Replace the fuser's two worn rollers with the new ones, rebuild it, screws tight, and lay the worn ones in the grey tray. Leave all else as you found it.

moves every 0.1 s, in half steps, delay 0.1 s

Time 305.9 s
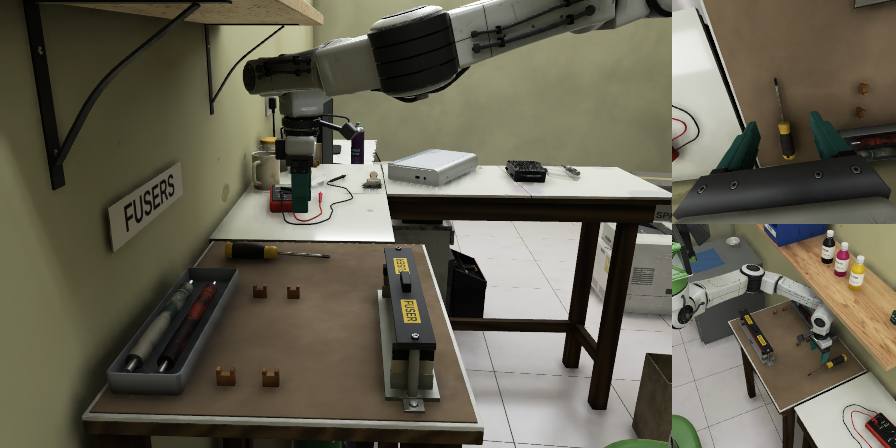C518 R491574500499600500498500400071e527505428

R616482490
R615480492
R613476493
R612472492e514498476
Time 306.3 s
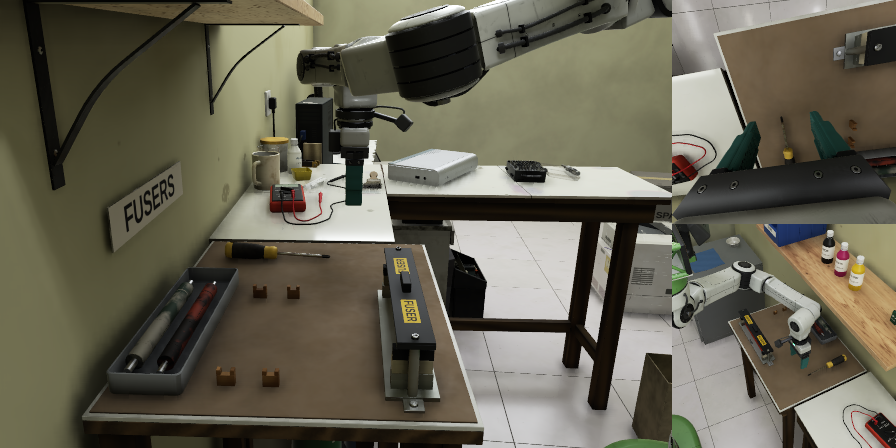C518 R514570498499600500498500400071e532506418

R612470492e509494481
R609468492
R598470494
R584474493
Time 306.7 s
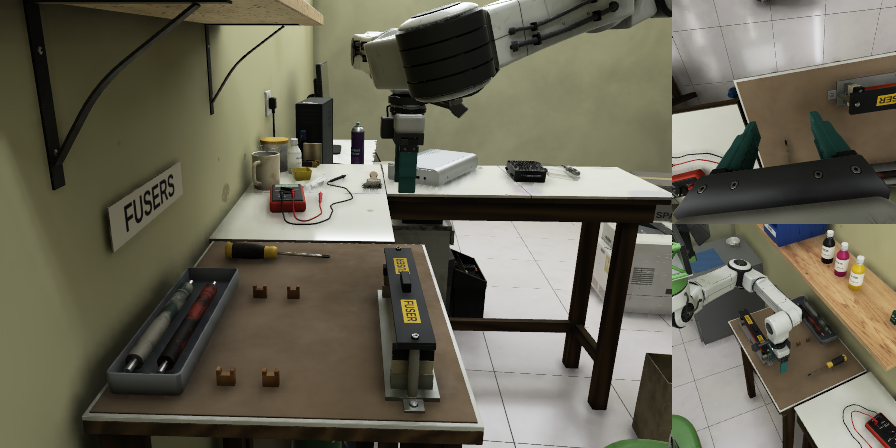C518 R537564496499600500498500400071e534505413

R564480495
R544486497
R521494499
hold
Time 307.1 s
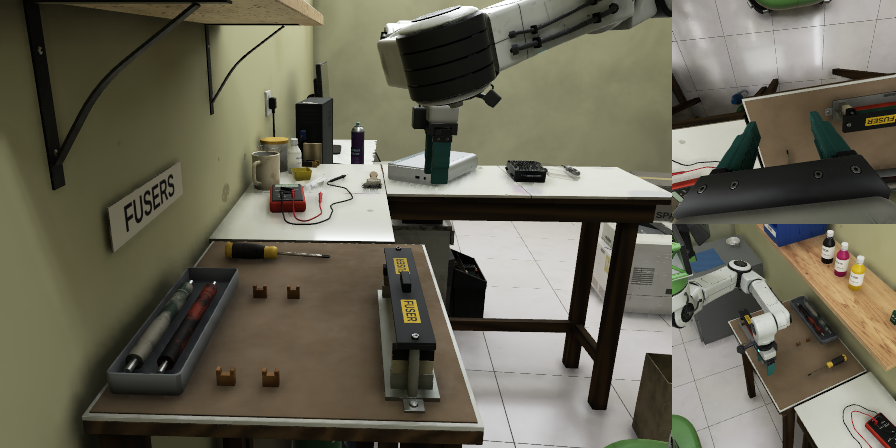C518 R549560495500600500498500400071e534506414

R501500501
hold
hold
hold
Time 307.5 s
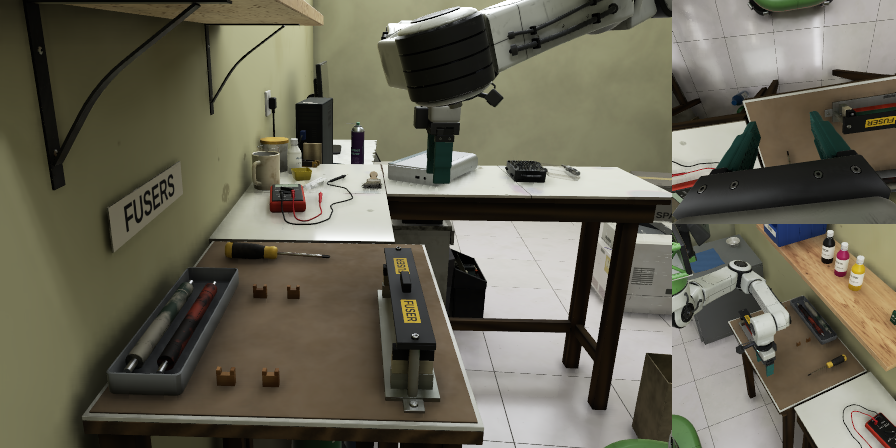C518 R549560495500600500498500400071e534506414

hold
hold
hold
hold
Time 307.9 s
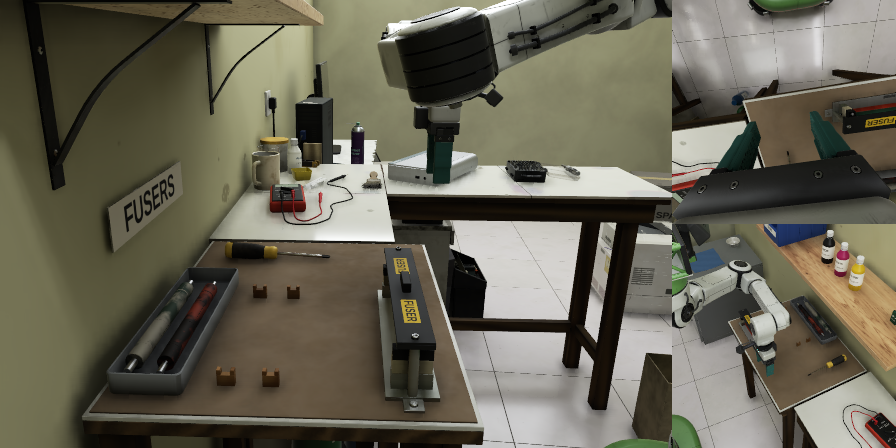C518 R549560495500600500498500400071e534506414

hold
hold
hold
hold
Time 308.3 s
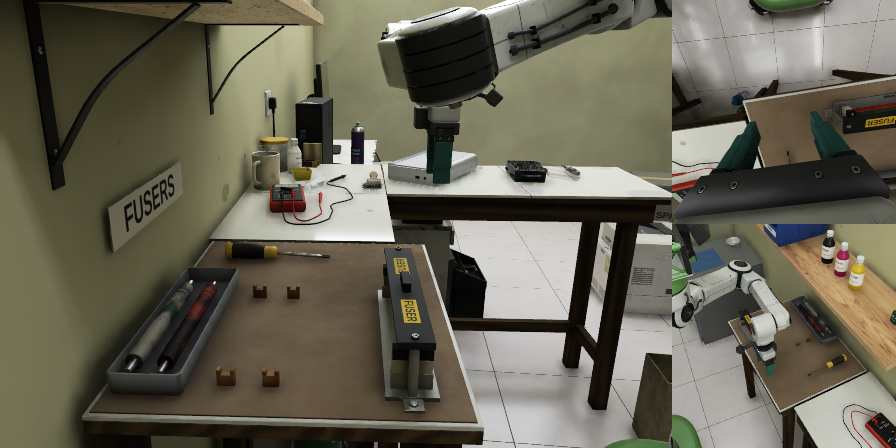C518 R549560495500600500498500400071e534506414

done
